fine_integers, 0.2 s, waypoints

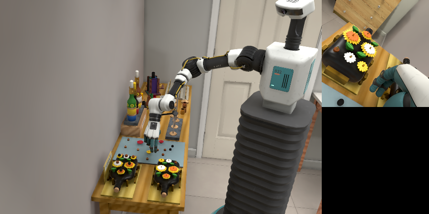R 354 -491 90, 0 -1 -100, 91 42 0, 37, tips 15 21 124, 24 73 125, 7 73 125, -10 40 66, -22 39 60. Base. Camera 1440 233 977, -75 -48 -45, -55 83 4
35385,-49052,9003,16872,26444,-88,3669,1503,2100,12443,2360,7282,12524,663,7256,12537,-994,4000,6620,-2163,3899,5960,0,0,0

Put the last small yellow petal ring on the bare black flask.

33857,-51419,7651,14409,27910,-48,3689,1515,2097,12445,2357,7318,12522,660,7252,12532,-999,4034,6582,-2141,3900,5963,-5,-1,-2
